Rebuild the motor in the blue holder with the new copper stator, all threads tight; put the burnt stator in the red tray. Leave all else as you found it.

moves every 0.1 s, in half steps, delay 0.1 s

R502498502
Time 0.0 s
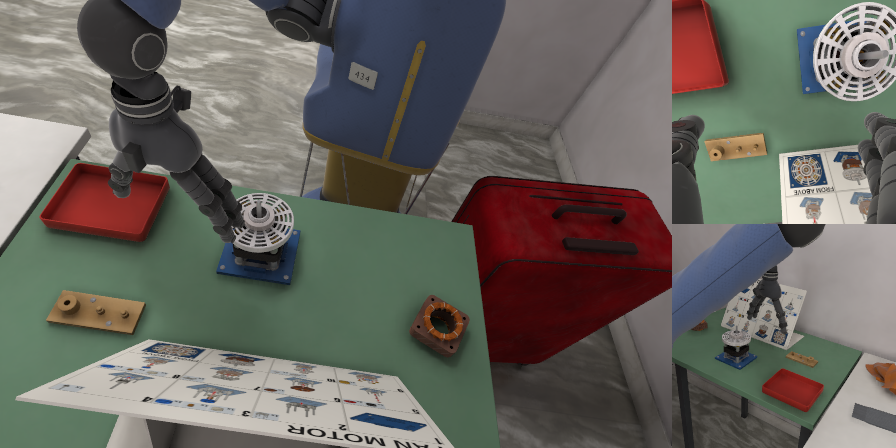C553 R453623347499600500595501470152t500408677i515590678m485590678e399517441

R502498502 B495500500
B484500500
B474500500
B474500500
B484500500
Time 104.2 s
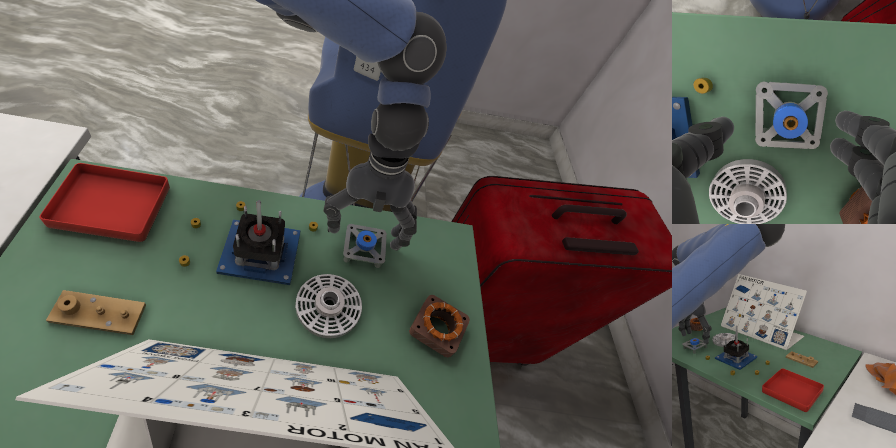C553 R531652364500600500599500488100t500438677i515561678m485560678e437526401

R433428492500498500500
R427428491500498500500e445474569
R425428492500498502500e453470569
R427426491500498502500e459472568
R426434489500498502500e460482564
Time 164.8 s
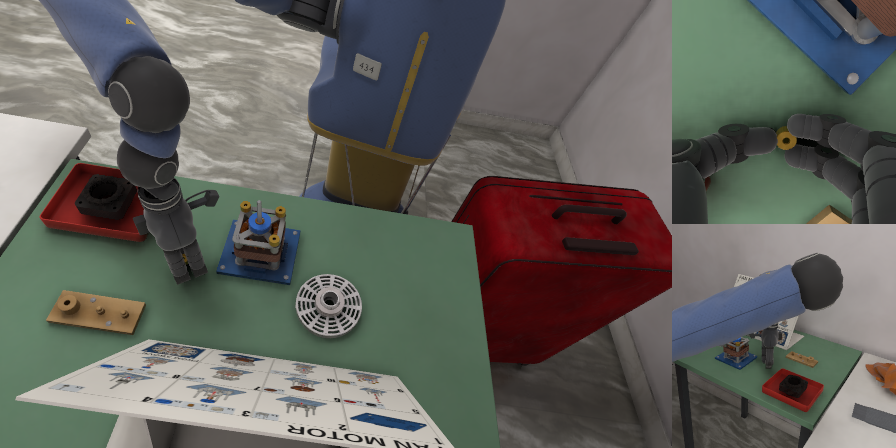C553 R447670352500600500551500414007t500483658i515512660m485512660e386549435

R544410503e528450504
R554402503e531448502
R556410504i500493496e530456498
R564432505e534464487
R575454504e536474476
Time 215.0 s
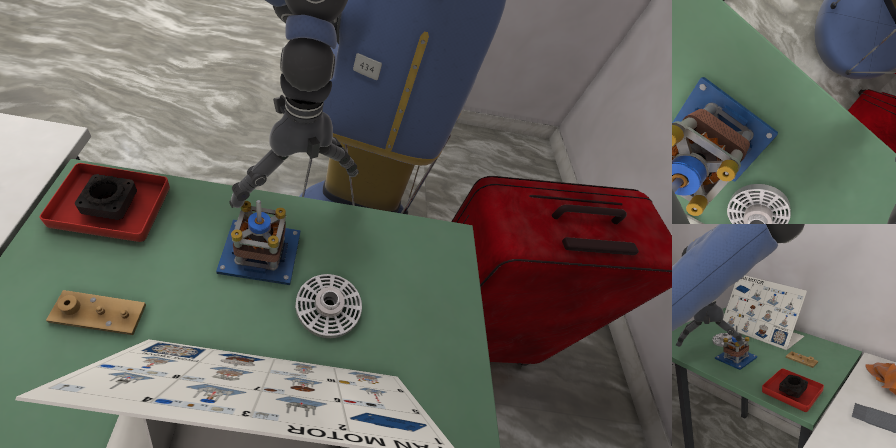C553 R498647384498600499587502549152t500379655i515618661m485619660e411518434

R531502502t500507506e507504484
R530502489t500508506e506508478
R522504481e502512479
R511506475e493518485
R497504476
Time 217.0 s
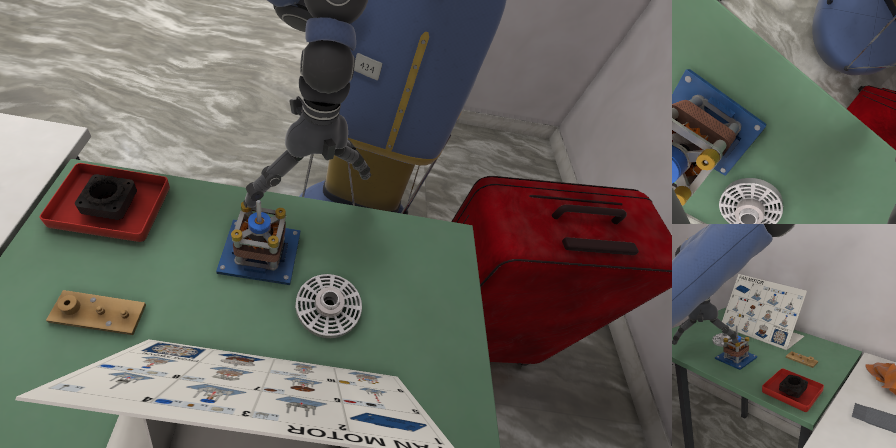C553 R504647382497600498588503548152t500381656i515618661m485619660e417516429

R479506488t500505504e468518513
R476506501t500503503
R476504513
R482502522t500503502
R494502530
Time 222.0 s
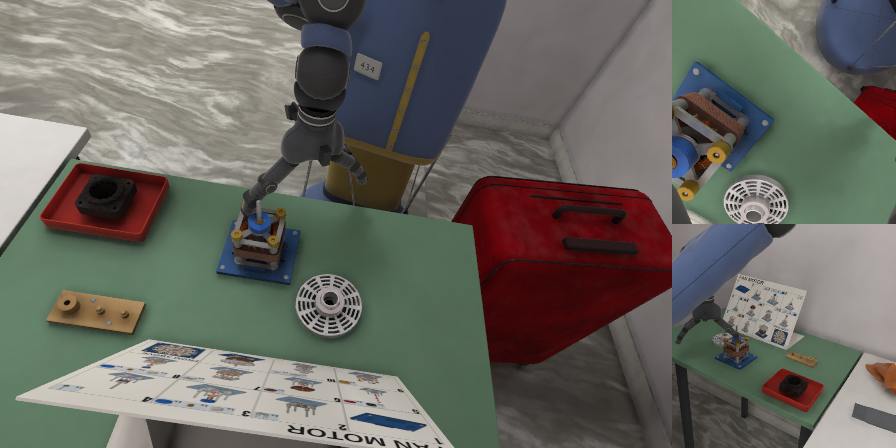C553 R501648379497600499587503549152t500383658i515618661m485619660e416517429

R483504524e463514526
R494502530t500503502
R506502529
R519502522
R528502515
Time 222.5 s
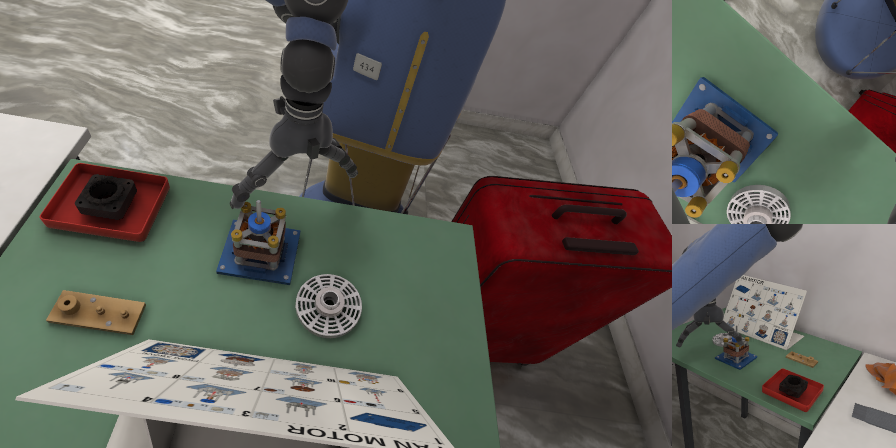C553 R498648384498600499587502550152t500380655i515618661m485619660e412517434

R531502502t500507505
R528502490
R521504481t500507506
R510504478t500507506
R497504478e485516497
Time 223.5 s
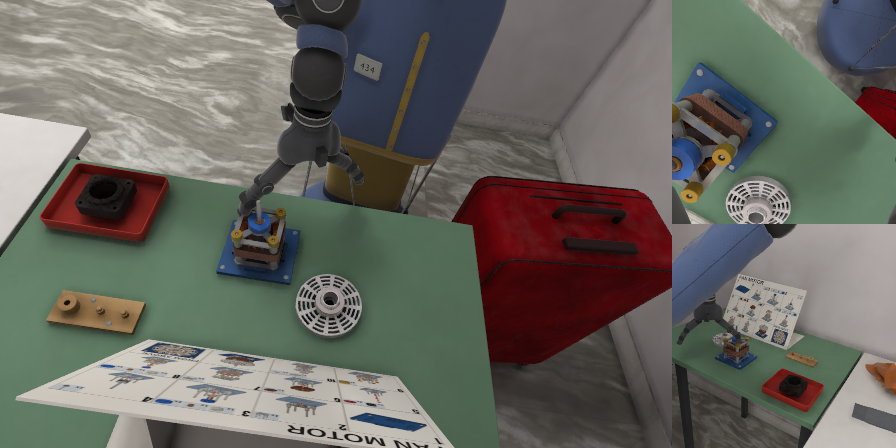C553 R500648379497600499587503550152t500383658i515618661m485619660e415516430

Rt500503502
Rt500503502
R501500504t500501501i500495503m500495503
R501488504t500499500i500487509m500487509
R503470503i500487509m500487509
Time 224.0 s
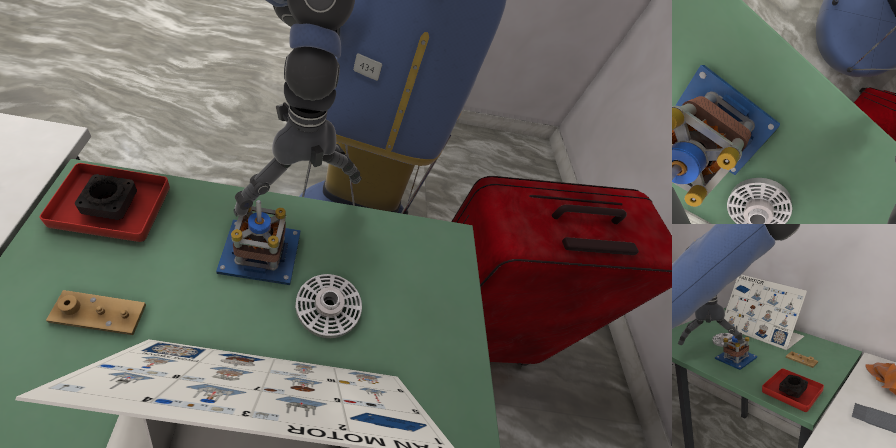C553 R499648379498600499586502550152t500382657i515617661m485618661e414517431

R504446499i500490507m500490507
R505426495i500488508m500490507e498476539
R506420491t500500499i500487508m500486509e506470538
R507428486i500487507m500486508e512472528
R511442475i500487504m500485505
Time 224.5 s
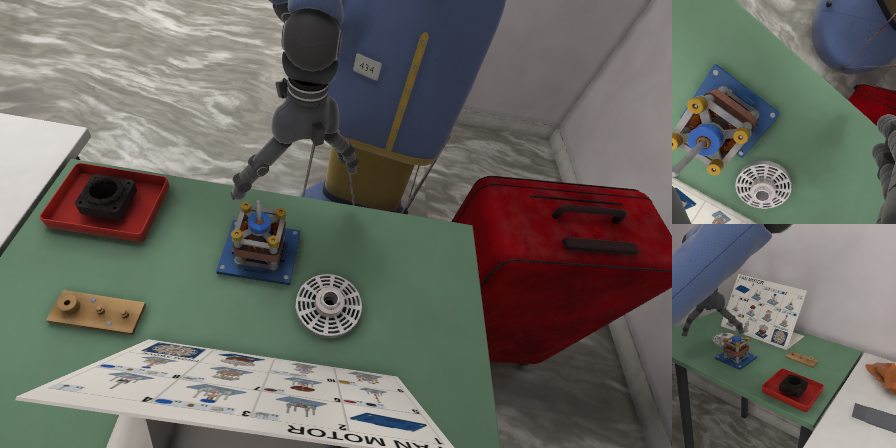C553 R499634378500600500587500549152t500381657i515598674m485600673e414512439

R515456466i500488502m500487502
R519474455t500504503i500500501m500498501
R523490446t500508507i500500502m500498502
R524508442500502500500t500506507i500497500m500498500e533504454
R524524440t500509508i500496499m500497499e532510448
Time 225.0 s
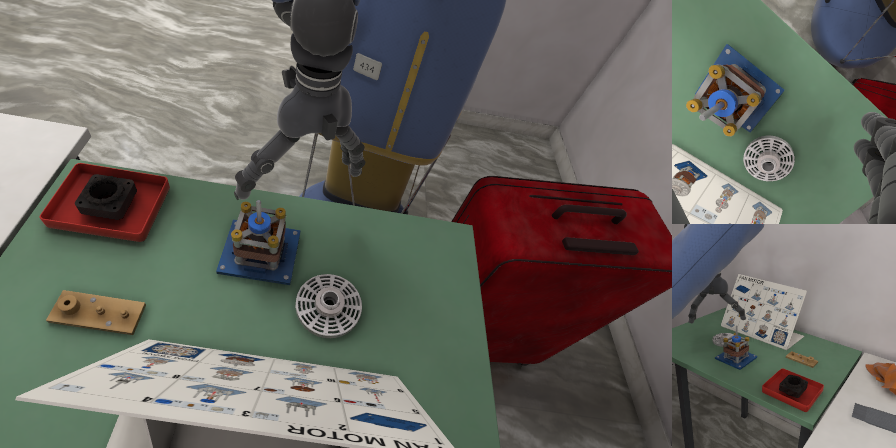C553 R503624368500600500587500549152t500385659i515588679m485586679e420508436

R524540442t500511509m500499499
R524550442t500514510i500499499m500500499
R524556442498502500500t500513509i500499500
R522556442t500517506
R525558444t500510505i500497501m500498501e528532439
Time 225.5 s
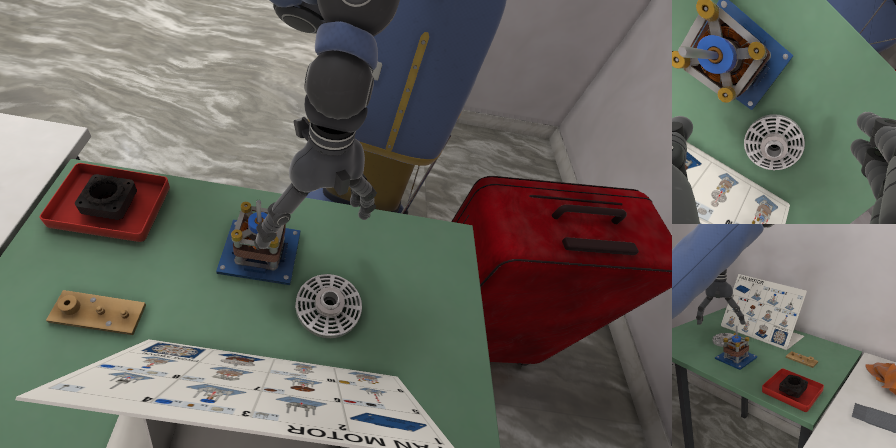C553 R508635352500600501588500548152t500401673i515582678m485582678e429513420

R524558442t500510504i500493502m500493502e530532440
R524556442t500505500i500501500m500500499e531536442
R521554444t500502499i500502499m500502499e527540445
R517544455t500501498e521534455
R516532468498502498500t500501500i500498500m500499500e513526466
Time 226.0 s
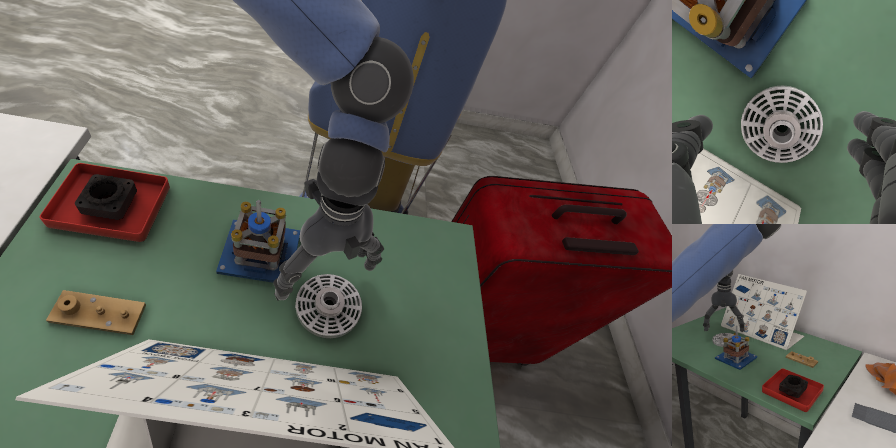C553 R514650336500600501588500547142t500416678i515580679m485580678e438522404

R511516483t500501500i500501500m500501500e506516482
Re501510494
R500498502498500500500
hold
hold
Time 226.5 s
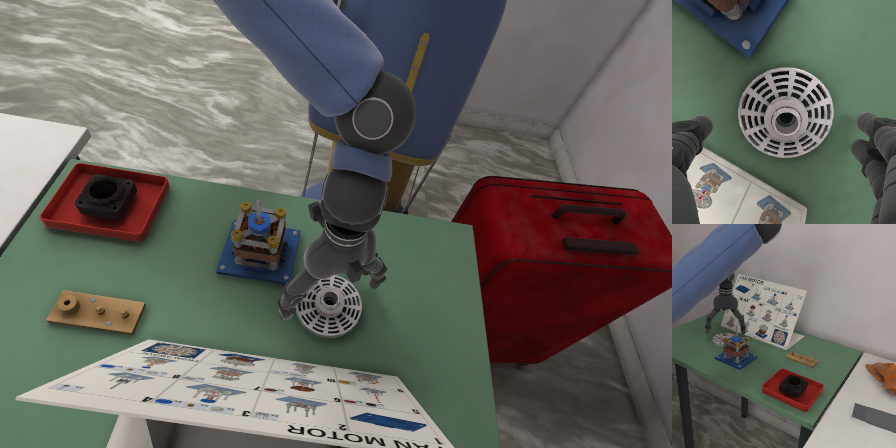C553 R515655332500600500588500547143t500416677i515582678m485582678e440525400

hold
R504502501
R504508501
R505512503
R505516503
R504526501
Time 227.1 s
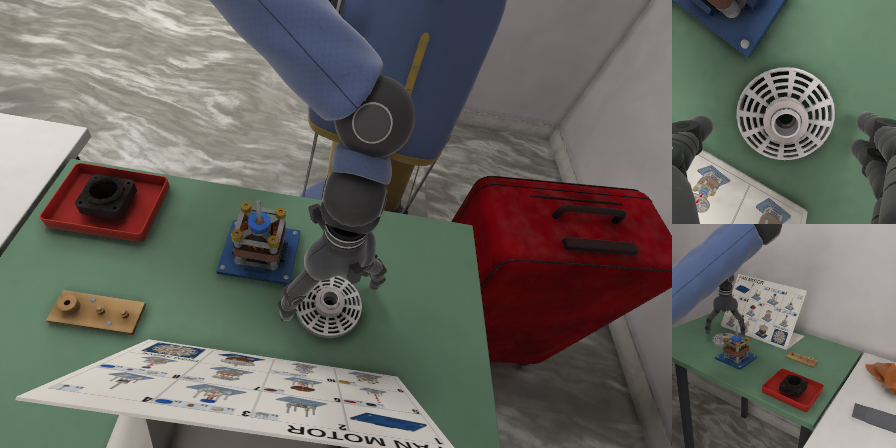C553 R516657332500600500588500547143t500416677i515582678m485582678e440526400

R504536501
R502538502
R502532502
R502516502
R502504502
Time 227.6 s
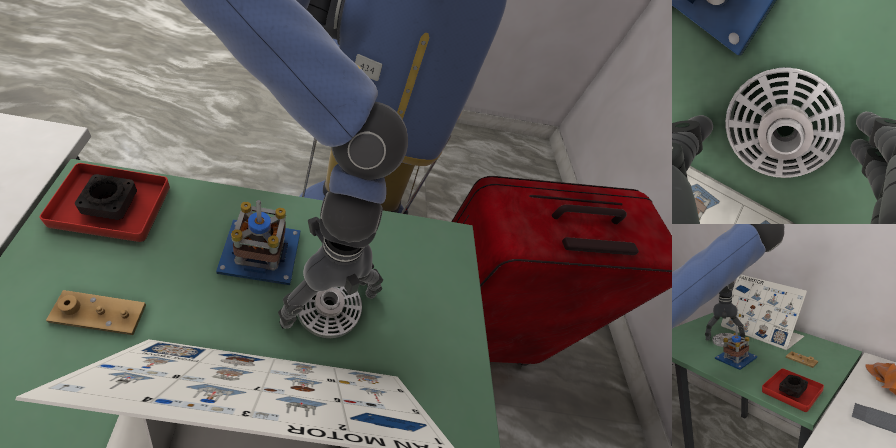C553 R516666332500600500588500547143t500416677i515582678m485582678e440531396

hold
Rt500500499
hold
Rt500501499
Rt500505500i500495500m500495500
hold
Rt500505501i500496500m500495500
Ri500496500m500495500
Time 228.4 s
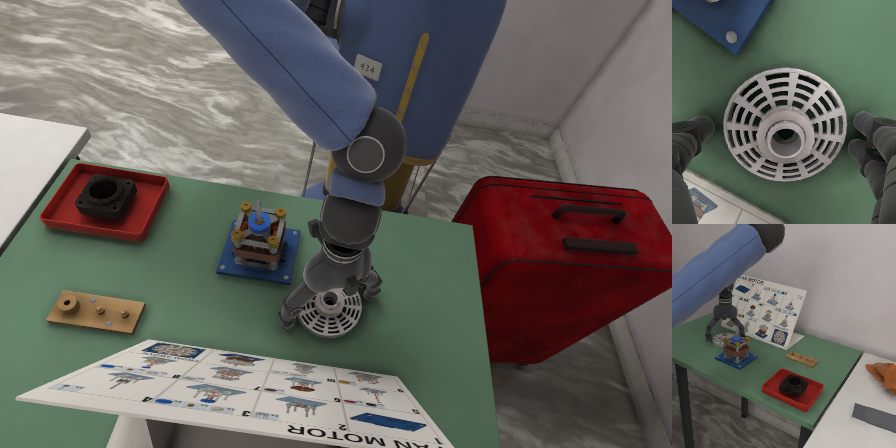C553 R516666332500600500588500547135t500420676i515577678m485578678e440531395

Ri500496500m500495500
Rt500503500i500496500m500495500
Rt500504500i500496500m500495500
Rt500505500i500496500m500495500
Rt500505500i500496500m500495500
Rt500505500i500495500m500495500
Rt500504500i500495500m500495500
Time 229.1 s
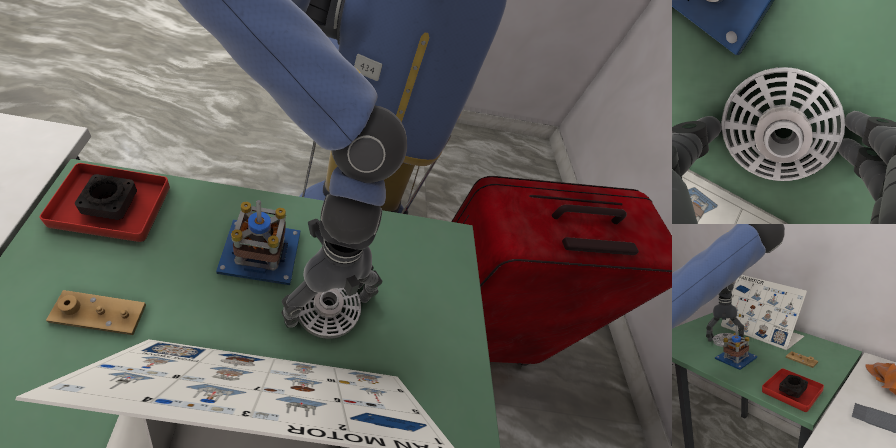C553 R516666332500600500588500547121t500426676i515570678m485568678e440531395

Rt500502500i500495500m500499500
Rt500499500i500495500
Ri500495500
Rt500512502i500492501m500491501
Rt500525501i500485501m500482501
Rt500535500i500478501m500476500
Rt500533500i500477500
R501486504t500533499i500475500m500474499
R499464504e499480515
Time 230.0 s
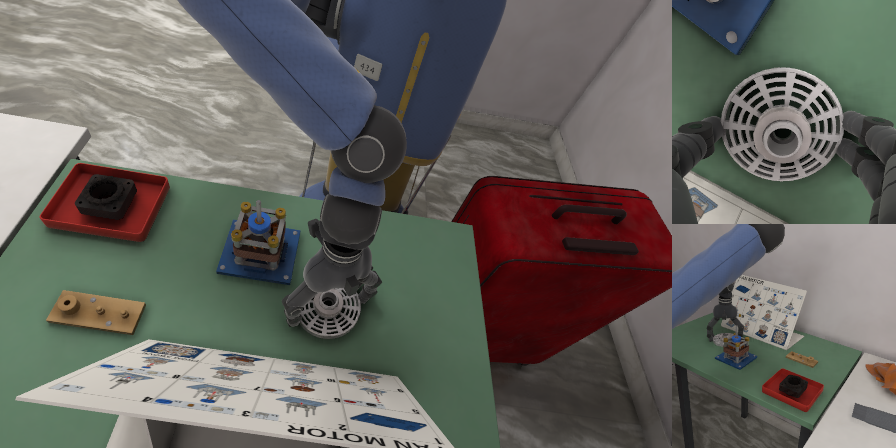C553 R516666332500600500588500547113t500429677i515565678m485565678e440531395

R490436510e493464532
R478414519e482454549
R467402528e472452561
R464398530e470452568
R459400535e470454570
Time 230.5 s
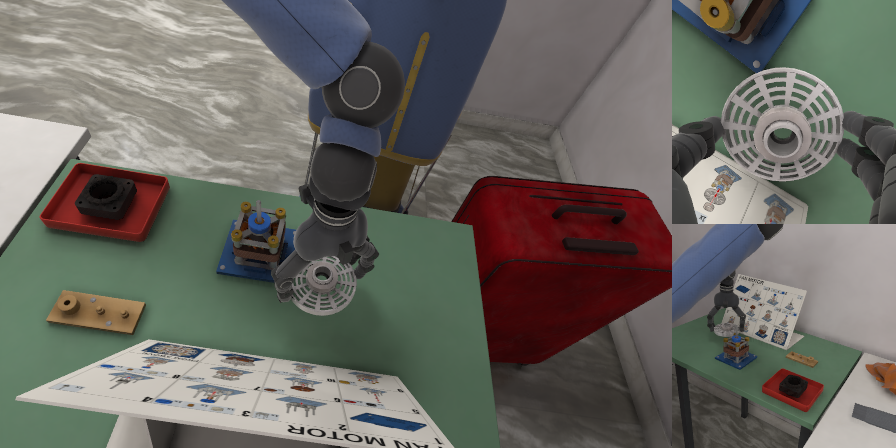C553 R510647336500600500588500547113t500430677i515565678m485565678e436521406

R453402539e467456575
R448412542e465462575
R444426545
R439448550
R430470556
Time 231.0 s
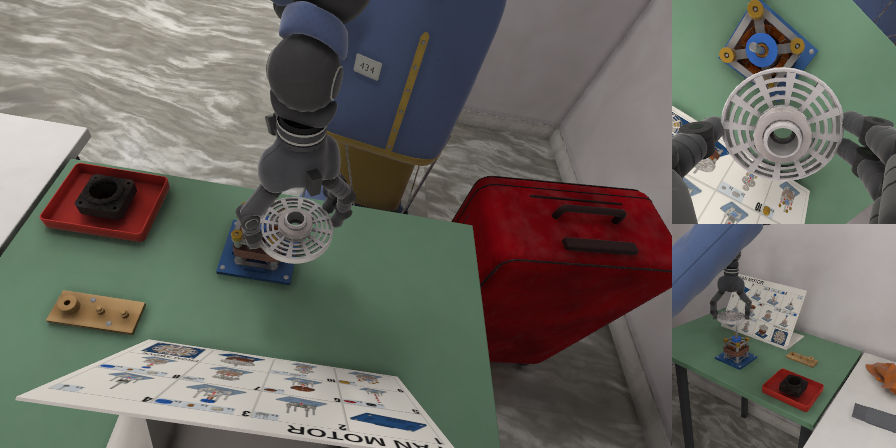C553 R497626347501600499588500547113t500430677i515565678m485565678e426511427

R430488556e448500562
R441494547e458500554
R464496532
R487498515
hold
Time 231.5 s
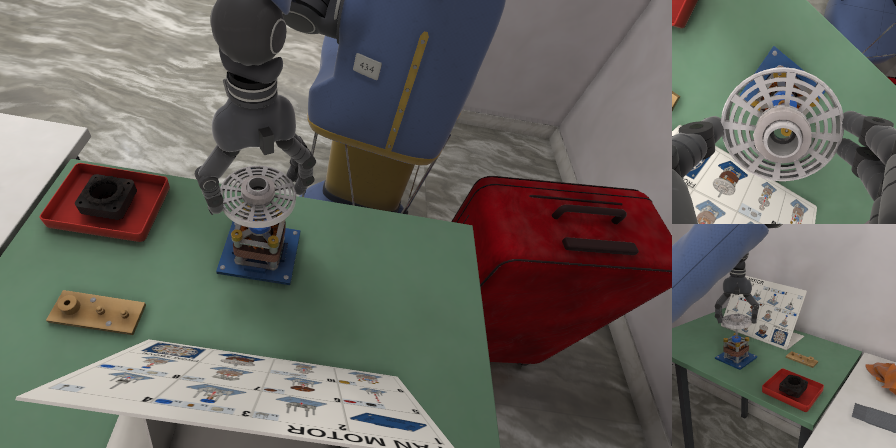C553 R482623359501600500588499547113t500430677i515565678m485565678e414510442

R502498500
R502496502500500502500
R503504503
R505518503498500500500
R503528503496500501500
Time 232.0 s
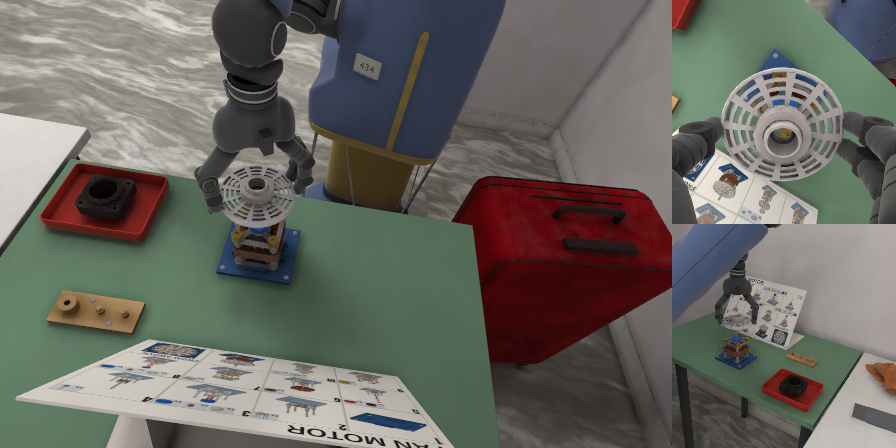C553 R482624359500600500588500547113t500430677i515565678m485565678e414510442

R503532503
R503536503
R504546501e491522479
R502548500e491522477
R502540502e490520482
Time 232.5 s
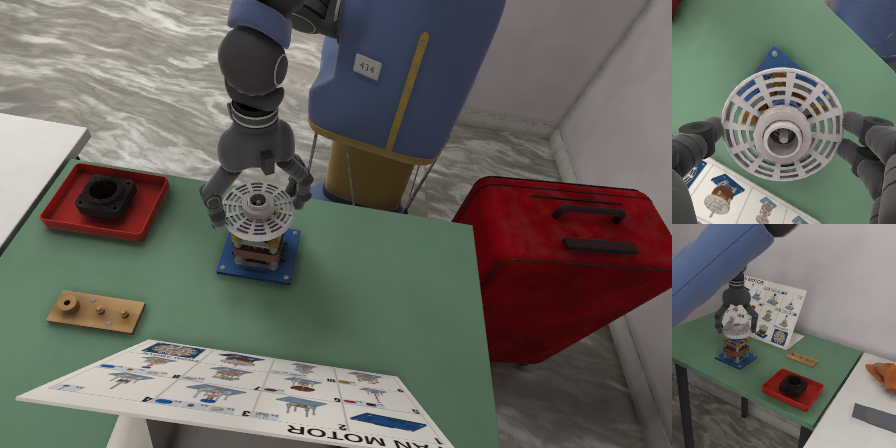C553 R482635359499600499588501547113t500430677i515565678m485565678e411515438

R502524502
R503510503
hold
hold
hold
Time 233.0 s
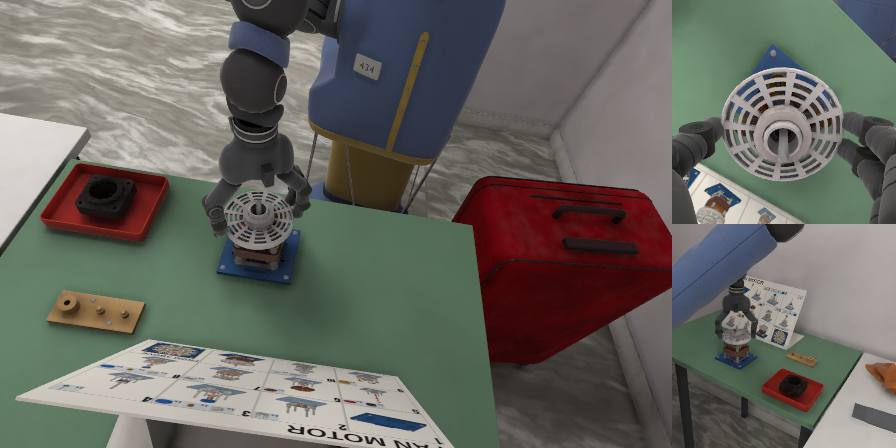C553 R482640359500600499588501547113t500430677i515565678m485565678e410517435

R502504500
R504512499500500498500
R504516499
R502516500
R502518500
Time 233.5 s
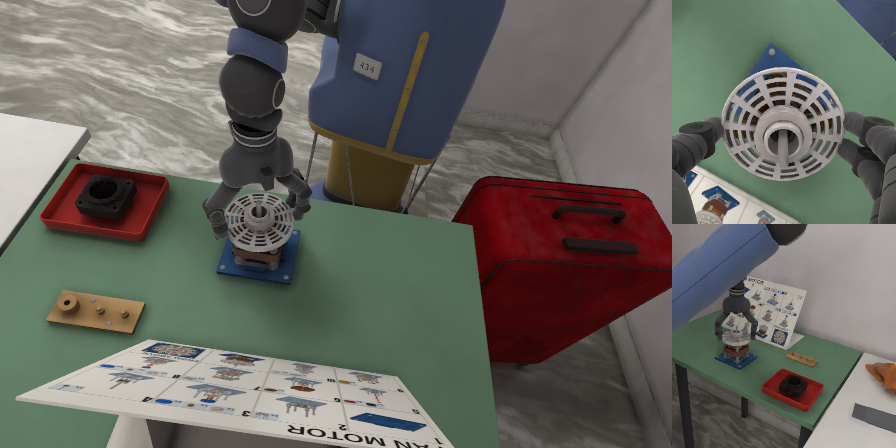C553 R482642359501600499588500547113t500430676i515565678m485566678e409519435

R502522500
R502522500
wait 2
R502512500
R502504500
R502498500
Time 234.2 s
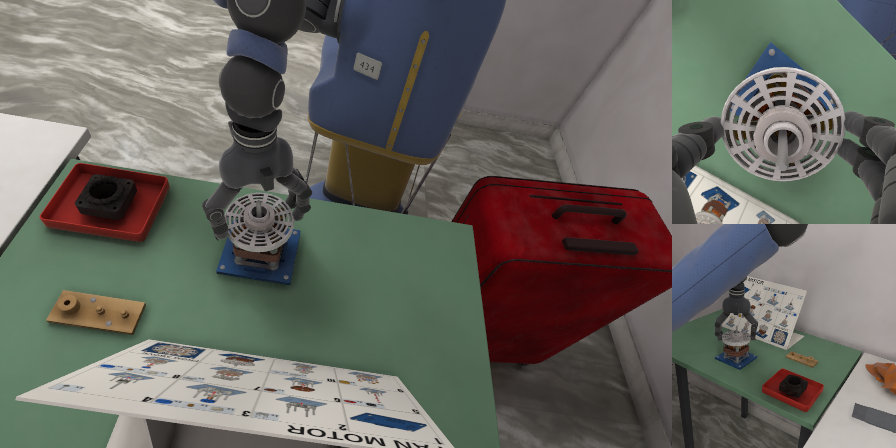C553 R482643359501600498588500547113t500430676i515566678m485566677e409519434

R504490499e503494503
Re503494503
hold
hold
R504494499t500525501i500481501m500481501
R504496499t500508501i500494501m500494501
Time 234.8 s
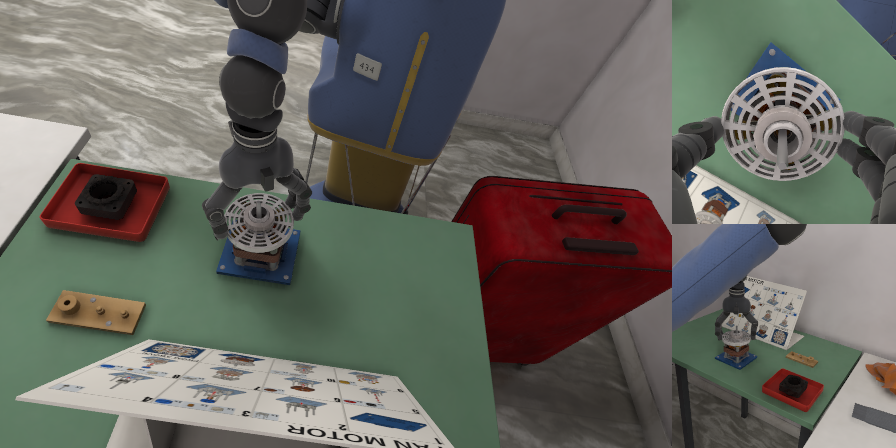C553 R482642359500600499588500547114t500430676i515566678m485566678e410518435

Rt500499500i500501500m500501500
R502494500t500498500i500502500m500502500
R502476500t500497500i500503500m500503500
R502454502t500496500i500504500m500504500
R502430502502500502500t500491500i500511500m500511500e512472528
R503414503e519464533
R504406501t500496500e520462535
